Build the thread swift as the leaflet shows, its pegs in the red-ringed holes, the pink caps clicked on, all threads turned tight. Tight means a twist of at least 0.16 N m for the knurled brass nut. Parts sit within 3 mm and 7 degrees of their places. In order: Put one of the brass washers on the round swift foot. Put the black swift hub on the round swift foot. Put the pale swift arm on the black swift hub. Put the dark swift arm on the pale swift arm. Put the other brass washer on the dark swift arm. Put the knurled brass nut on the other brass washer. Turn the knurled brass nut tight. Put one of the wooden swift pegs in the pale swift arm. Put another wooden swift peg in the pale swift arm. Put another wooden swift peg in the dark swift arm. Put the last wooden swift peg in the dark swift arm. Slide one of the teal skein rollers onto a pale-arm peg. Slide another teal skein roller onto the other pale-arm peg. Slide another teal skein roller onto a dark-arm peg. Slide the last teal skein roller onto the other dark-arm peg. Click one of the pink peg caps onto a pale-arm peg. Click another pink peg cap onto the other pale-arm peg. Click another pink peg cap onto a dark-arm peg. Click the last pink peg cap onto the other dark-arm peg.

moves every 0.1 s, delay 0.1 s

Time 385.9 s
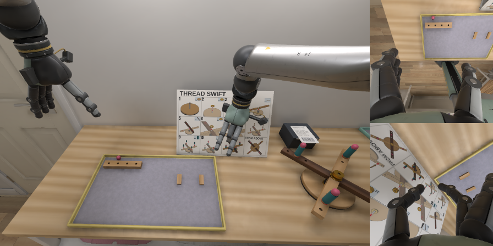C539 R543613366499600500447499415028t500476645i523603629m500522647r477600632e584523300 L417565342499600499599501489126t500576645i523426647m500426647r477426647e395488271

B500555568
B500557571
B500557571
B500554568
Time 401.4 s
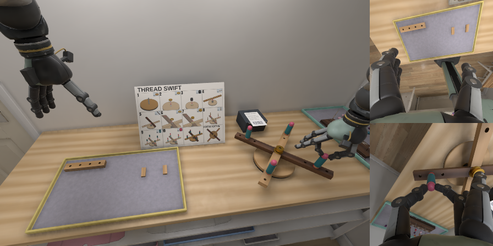C539 R623614345499600500420500560011t500484644i523589640m500513646r477577645e625528272 L418565342499600499599501489126t500576645i523426647m500426647r477426647e394488270

hold
hold
hold
R500503498
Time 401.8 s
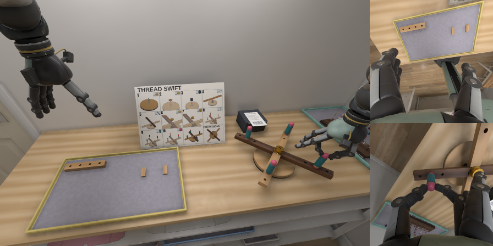C539 R623614345500600500420500560011t500484644i523589640m500513646r477577645e624527272 L418565342499600499599501489126t500576645i523426647m500426647r477426647e393488270

R500506498
R499504499
hold
R499499499
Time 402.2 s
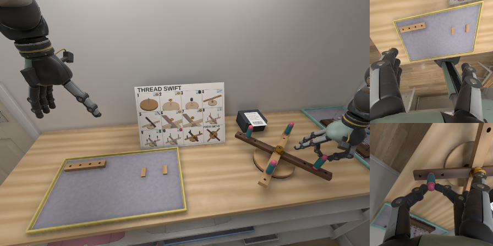C539 R623616345499600500420500560011t500484644i523589640m500513646r477577645e625528273 L418565342499600499599501489126t500576645i523426647m500426647r477426647e393488270

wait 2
R500499499
R500500499t500511496m500483493
Rt500502499m500497499
R499501499t500499500m500501500
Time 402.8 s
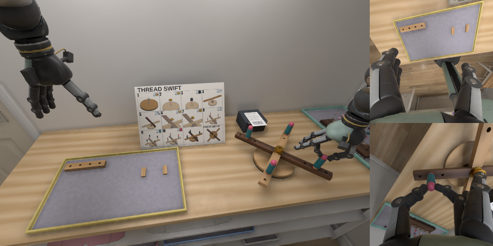C539 R623616345499600500420500560012t500484644i523589640m500513646r477577645e625528273 L418565342499600499599501489126t500576645i523426647m500426647r477426647e393488270

hold
Rt500499500
Rt500499500m500500499
R500495498t500496500i500502499m500504500r500503499
